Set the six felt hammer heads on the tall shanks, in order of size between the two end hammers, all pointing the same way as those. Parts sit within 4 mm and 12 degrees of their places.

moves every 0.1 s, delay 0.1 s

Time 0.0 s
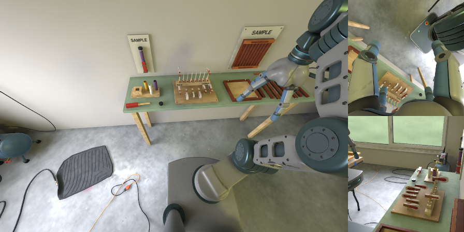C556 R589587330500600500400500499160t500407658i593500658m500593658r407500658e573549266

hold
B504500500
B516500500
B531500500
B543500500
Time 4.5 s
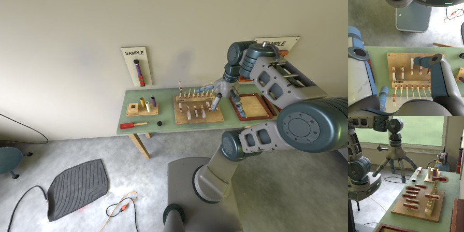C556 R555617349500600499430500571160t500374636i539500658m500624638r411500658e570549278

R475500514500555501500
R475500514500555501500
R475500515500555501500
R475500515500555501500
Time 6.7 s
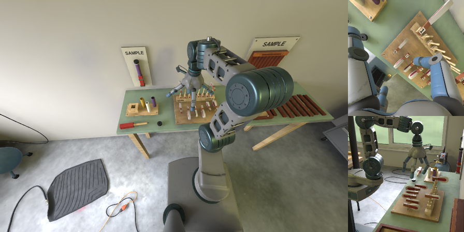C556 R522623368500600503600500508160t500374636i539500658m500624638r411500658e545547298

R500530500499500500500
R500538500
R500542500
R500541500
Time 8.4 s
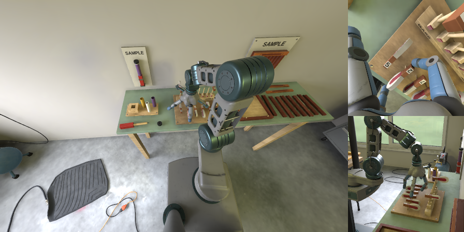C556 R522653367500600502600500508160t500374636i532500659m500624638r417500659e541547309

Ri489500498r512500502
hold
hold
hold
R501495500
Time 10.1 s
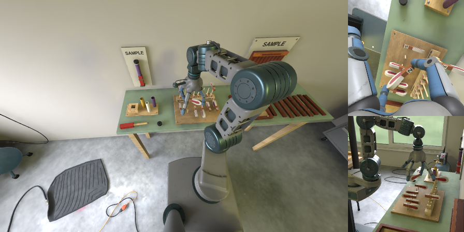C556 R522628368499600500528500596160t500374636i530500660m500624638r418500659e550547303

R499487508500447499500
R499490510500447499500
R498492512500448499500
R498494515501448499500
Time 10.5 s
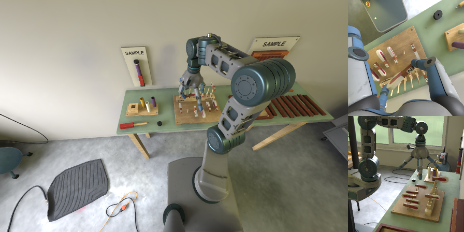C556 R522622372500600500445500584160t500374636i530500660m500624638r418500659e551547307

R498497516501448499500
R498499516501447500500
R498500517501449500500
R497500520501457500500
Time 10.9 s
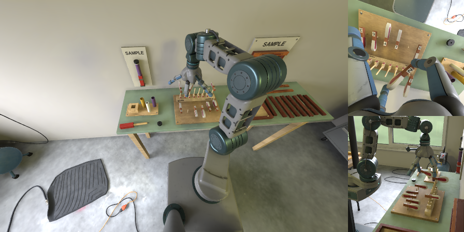C556 R521621378500600501405500532160t500374636i530500660m500624638r418500659e550548311

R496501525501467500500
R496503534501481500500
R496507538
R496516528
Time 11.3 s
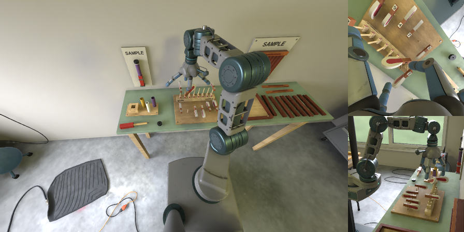C556 R519622390499600501400499491160t500374636i522500657m500624638r428500661e547551321

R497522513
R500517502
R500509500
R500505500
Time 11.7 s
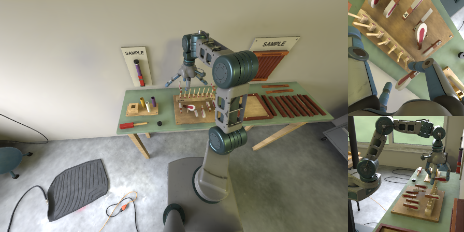C556 R518629395499600501400499492160t500374636i521500657m500624638r429500661e544554328

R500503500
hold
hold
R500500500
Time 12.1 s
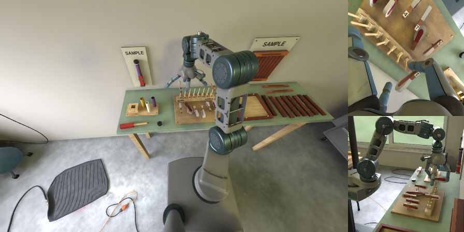C556 R518630395499600502400499492160t500374636i521500657m500624638r429500661e544554328

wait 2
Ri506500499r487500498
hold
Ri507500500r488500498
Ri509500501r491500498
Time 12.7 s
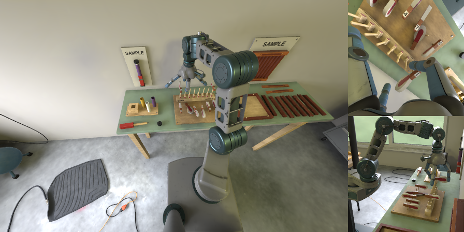C556 R518630395499600502400499492160t500374636i525500656m500624638r420500660e544554328

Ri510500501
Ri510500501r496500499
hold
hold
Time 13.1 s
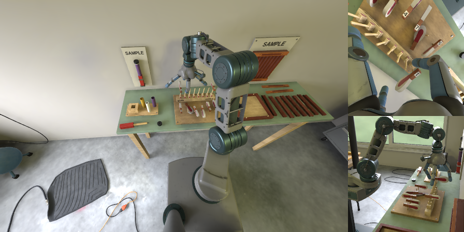C556 R518630395499600502400499492160t500374636i535500657m500624638r412500658e544554328

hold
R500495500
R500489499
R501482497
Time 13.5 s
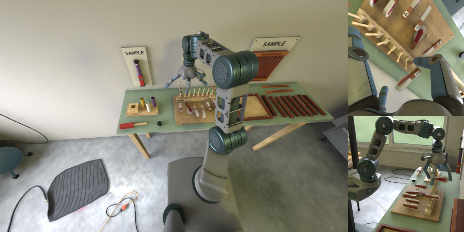C556 R518629395499600502400499492160t500374636i538500658m500624638r411500658e544554328

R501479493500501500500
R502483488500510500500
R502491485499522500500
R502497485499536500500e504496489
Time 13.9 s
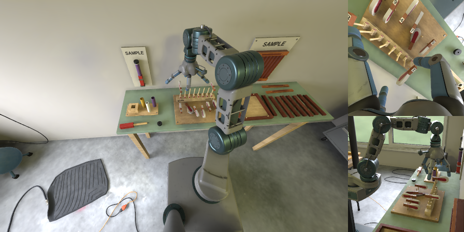C556 R519622392499600502400499502160t500374636i538500658m500624638r411500658e545552324

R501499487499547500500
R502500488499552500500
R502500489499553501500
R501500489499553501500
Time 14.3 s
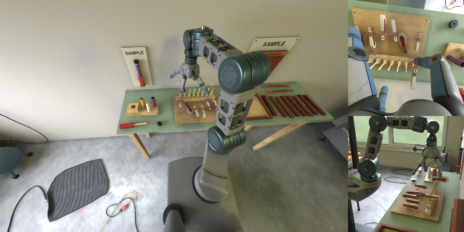C556 R520621386500600501423500564160t500374636i538500658m500624638r411500658e546550319

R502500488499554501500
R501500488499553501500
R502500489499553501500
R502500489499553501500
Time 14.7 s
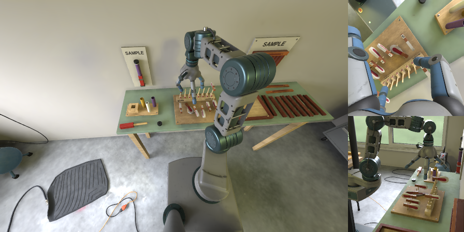C556 R520621381500600500490500600160t500374636i538500658m500624638r411500658e546549315

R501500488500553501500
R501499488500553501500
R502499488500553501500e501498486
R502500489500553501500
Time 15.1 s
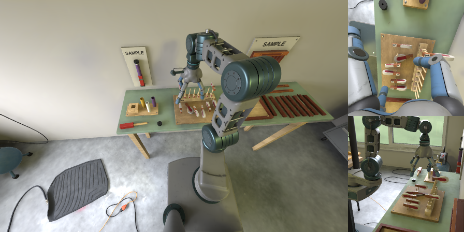C556 R521621376499600501570500572160t500374636i538500658m500624638r411500658e545547307

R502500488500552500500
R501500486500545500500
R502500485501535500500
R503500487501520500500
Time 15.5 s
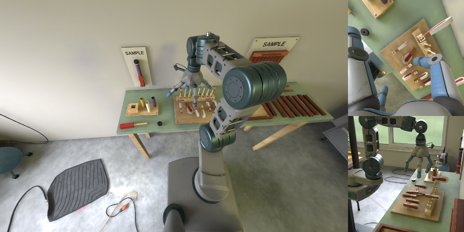C556 R522622371499600502598500520160t500374636i538500658m500624638r411500658e544547303

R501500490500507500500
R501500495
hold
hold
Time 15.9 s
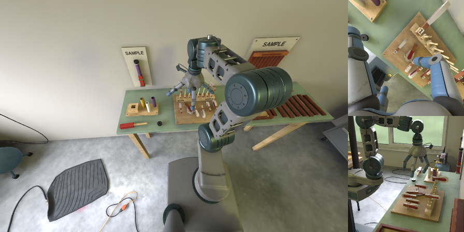C556 R522622368500600503600500508160t500374636i538500658m500624638r411500658e545547298

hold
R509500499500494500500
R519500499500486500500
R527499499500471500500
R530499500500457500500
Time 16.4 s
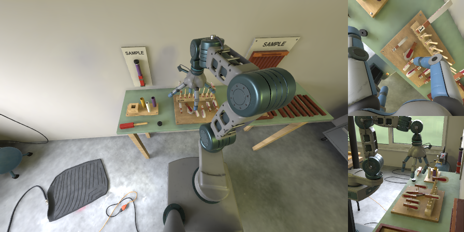C556 R527622368499600503598500522160t500374636i538500658m500624638r411500658e548547297

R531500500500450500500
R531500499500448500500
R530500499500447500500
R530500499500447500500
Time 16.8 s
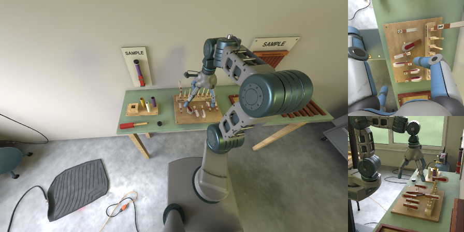C556 R539622367498600502566500575160t500374636i538500658m500624638r411500658e554547296

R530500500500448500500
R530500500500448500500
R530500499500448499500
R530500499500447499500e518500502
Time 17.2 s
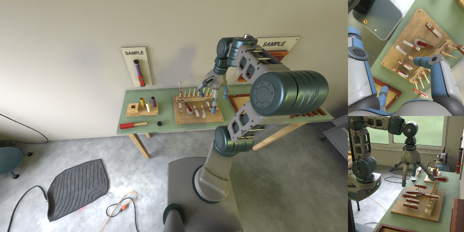C556 R551621367496600500495500600160t500374636i538500658m500624638r411500658e561547296

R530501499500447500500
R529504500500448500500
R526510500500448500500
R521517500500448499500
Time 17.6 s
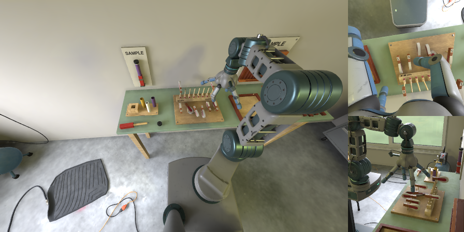C556 R564622367497600497427500569160t500374636i538500658m500624638r411500658e567547297

R515526499501449499500
R507533500501454500500
R502540504500470500500
R500544508500488499500
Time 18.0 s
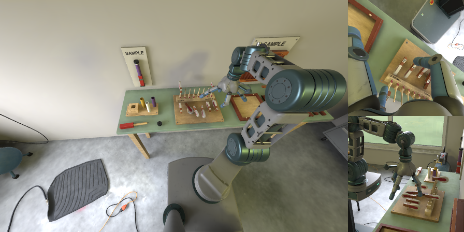C556 R571632367499600497400499503160t500374636i538500658m500624638r411500658e571548300

R499541508
R499533505501500500500
R500523502
R500514500
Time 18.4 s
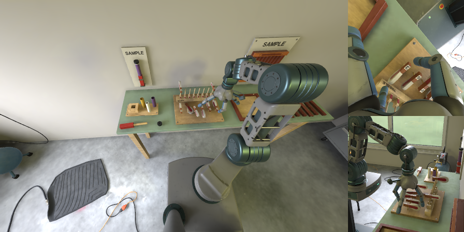C556 R570649370500600496400500492160t500374636i538500658m500624638r411500658e571550309

R500506500
R500502500
hold
hold
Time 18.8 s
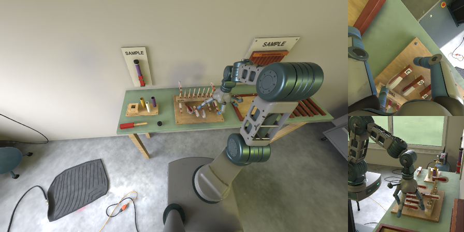C556 R570653370500600497400500492160t500374636i538500658m500624638r411500658e571551310

hold
Ri494500502r506500501
Rr509500502
Ri494500502r509500502
Ri492500500r510500502
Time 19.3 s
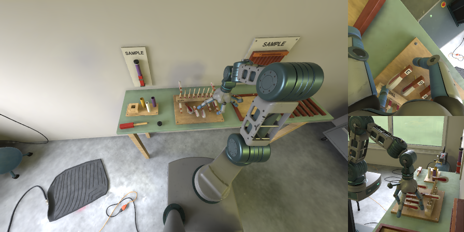C556 R571653370500600497400500492160t500374636i535500659m500624638r415500658e571551310

Ri490500499r513500503
Ri489500498r514500503
Ri490500498
Ri488500496
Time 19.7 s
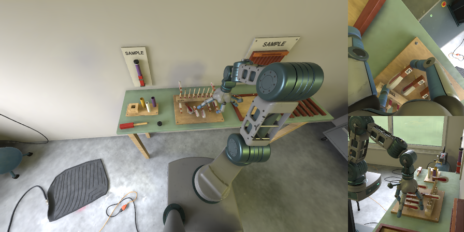C556 R570653370500600497400500492160t500374636i526500660m500624638r417500659e571551310

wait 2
R500495500i490500497
R500488499
R500476497
R500466494
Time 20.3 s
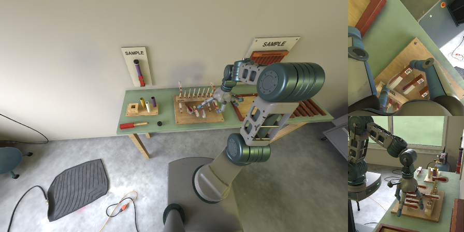C556 R570651370500600497400500492160t500374636i526500660m500624638r417500659e571550309

R500456494
R499451494500500500500
R492450501
R483456510501500500500
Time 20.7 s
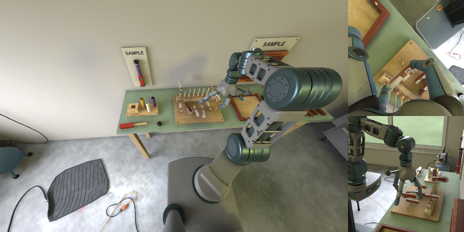C556 R570634367500600497400500492160t500374636i526500660m500624638r417500659e571548300

R469473521
R458490528
R452499532501499500500
R451501532
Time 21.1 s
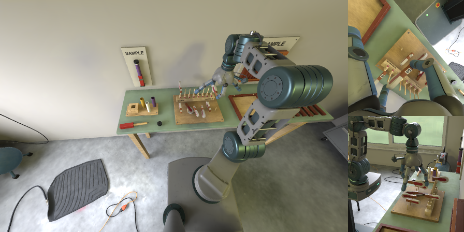C556 R559621374500600498400500492160t500374636i526500660m500624638r417500659e566548304

R452500530502500501500
R453501531
R454503530
R457507527e478512530
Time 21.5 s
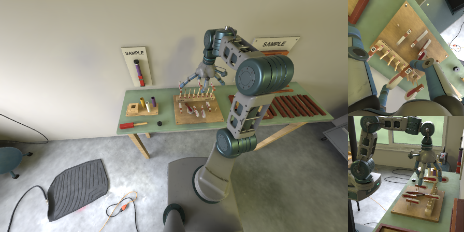C556 R536622389500600500400500492160t500374636i526500660m500624638r417500659e553552321

R472515518
R488521508
R498517502
R500510500
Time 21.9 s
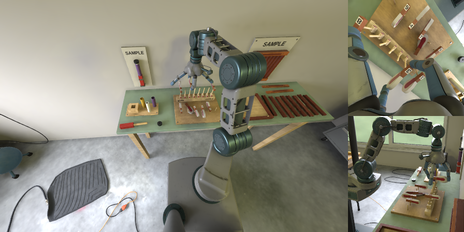C556 R526628395500600500400500492160t500374636i526500660m500624638r417500659e549555328

R500504500
R500503499
hold
hold
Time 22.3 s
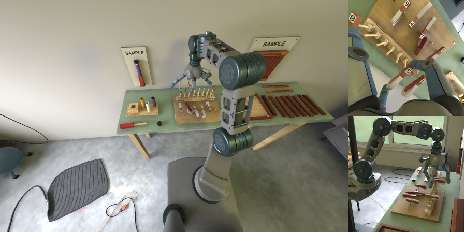C556 R526630395500600500400500492160t500374636i526500660m500624638r417500659e550555327

hold
R501501500501500500500
hold
R501502500501500500500
R500503500
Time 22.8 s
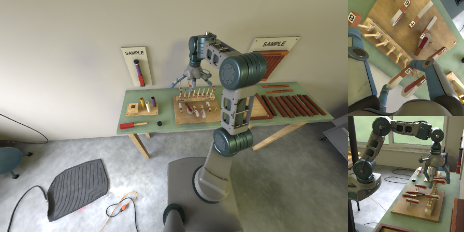C556 R526630395499600501400500492160t500374636i526500660m500624638r417500659e550554327

R500504500
R500504500
R500503500
hold
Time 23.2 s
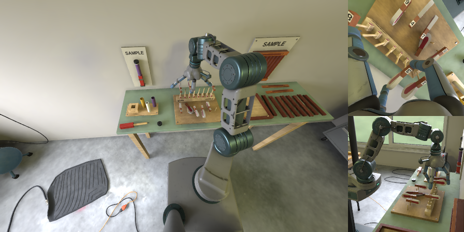C556 R526632395499600502400500492160t500374636i526500660m500624638r417500659e550554327

hold
R500503500
R500506500
R500505500
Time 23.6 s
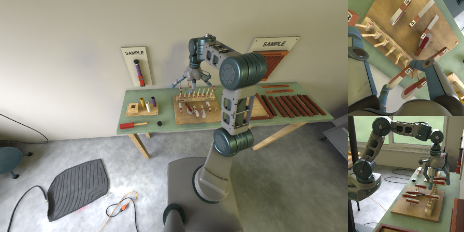C556 R526633395499600502400500492160t500374636i526500660m500624638r417500659e550555327

hold
hold
Ri508500500r498500501
Ri506500499r500500501
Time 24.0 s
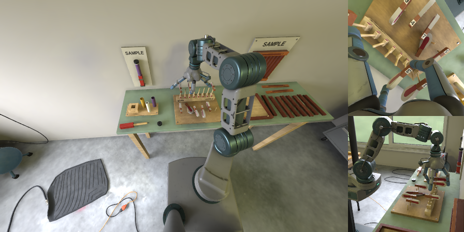C556 R526634395499600502400500492160t500374636i528500660m500624638r417500659e550555327

Ri506500499r501500502
Ri507500500r499500501
Ri504500501r497500500
Ri502500501r495500498
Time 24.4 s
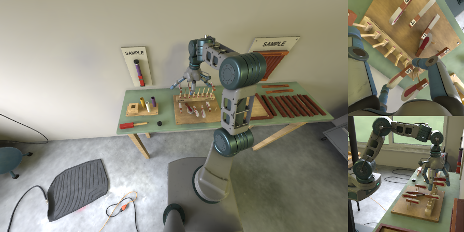C556 R526634395499600502400500492160t500374636i535500660m500624638r415500660e550555327

Ri500500499r497500498
Ri500500498r498500498
Ri501500498
Rr499500499
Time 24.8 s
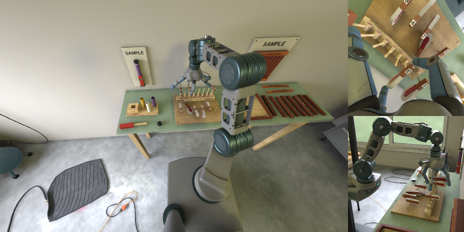C556 R526634395499600502400500492160t500374636i536500658m500624638r412500658e550555327

Ri501500499
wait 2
R500491500
R501481498
R507473492
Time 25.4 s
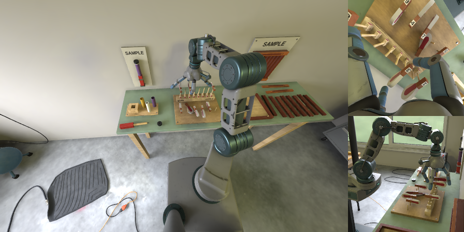C556 R526632395499600502400500492160t500374636i537500658m500624638r411500658e550554327

R513473485500501500500
R518482480500505500500
R518493478499513500500
R515499481499529500500
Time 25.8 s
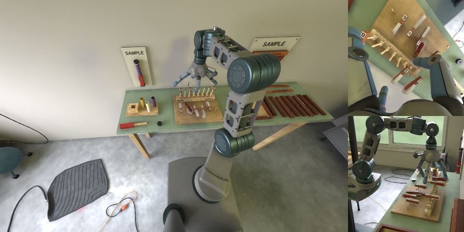C556 R532623389499600502400500497160t500374636i537500658m500624638r411500658e553551320

R512500485499543501500
R510500487499551501500
R510500488499552501500
R510500488499553501500
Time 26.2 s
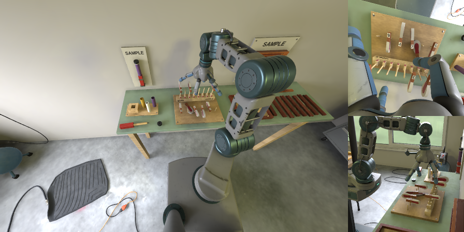C556 R538623382499600502423499563160t500374636i537500658m500624638r411500658e557549311

R510501488499553501500
R510501488499552501500
R510502488499552501500e504498489
R510504488499552501500
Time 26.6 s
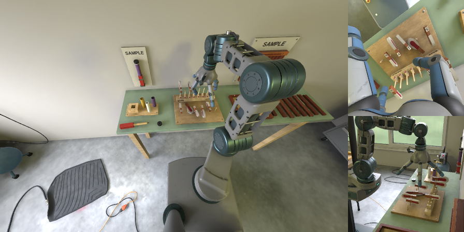C556 R542623377499600501489499599160t500374636i537500658m500624638r411500658e558548306

R509506489499552501500
R507508491500553501500
R506511492500553501500
R505513494500552501500
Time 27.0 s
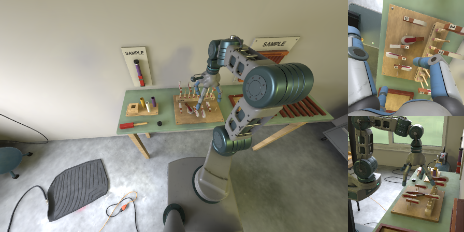C556 R545626373499600502553499585160t500374636i537500658m500624638r411500658e558547303

R503514496501552501500
R502517498501551501500
R501520498500546501500
R501529499500530500500
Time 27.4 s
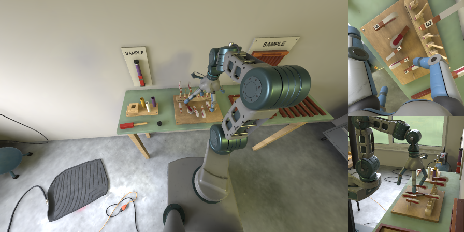C556 R546633372499600503597500526160t500374636i537500658m500624638r411500658e555547301

R500537500
R500538500501502500500e502501516
R500532500
R501523500
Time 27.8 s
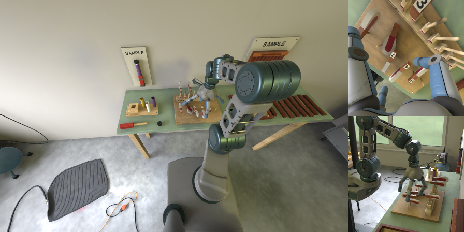C556 R546647371500600503600500508160t500374636i537500658m500624638r411500658e553547306

R500515500
R500507500
R500502500500500500500
hold
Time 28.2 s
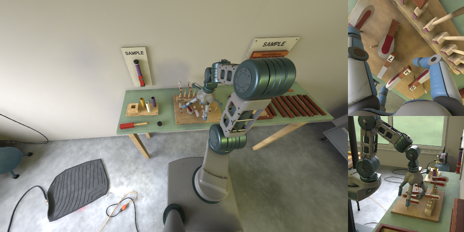C556 R546653371500600503600500508160t500374636i537500658m500624638r411500658e553548310

hold
hold
Ri494500501r506500501
Rr507500502
Ri494500501r507500501
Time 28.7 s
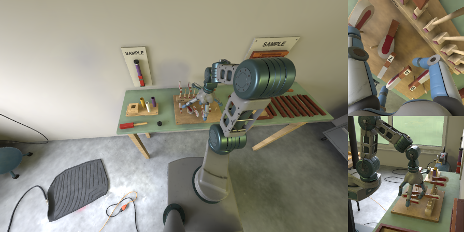C556 R546653371500600503600500508160t500374636i533500658m500624638r415500658e553548310

Ri494500501r507500501
Ri494500501r508500501
Ri493500500r511500502
Ri492500499r513500502
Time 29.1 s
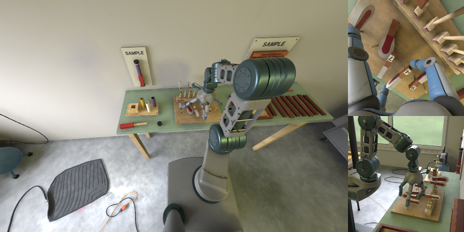C556 R546653371500600503600500508160t500374636i527500659m500624638r417500658e553548310

Ri491500498r514500503
Ri491500498
Ri490500498
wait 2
R500495501
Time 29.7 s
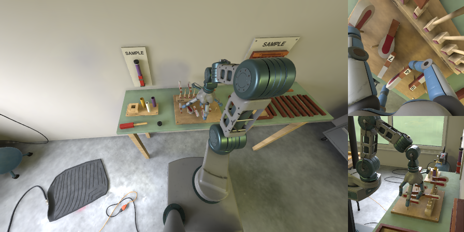C556 R546653371500600503600500508160t500374636i523500660m500624638r417500659e553548310

R500488501
R500477501
R500469500500498500500
R500467500500487500500
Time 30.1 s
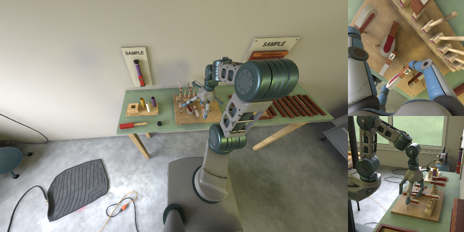C556 R546646372500600503600500508160t500374636i524500661m500624638r418500659e554547305

R500471499499473500500
R501477500499460499500
R500482500499452499500
R500485500499449499500
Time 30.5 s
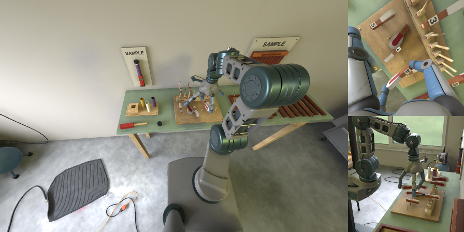C556 R546635372499600503587499550160t500374636i524500661m500624638r418500659e556547301

R500486500499448499500
R500485501500447499500
R499485502500447499500
R498485503500448499500
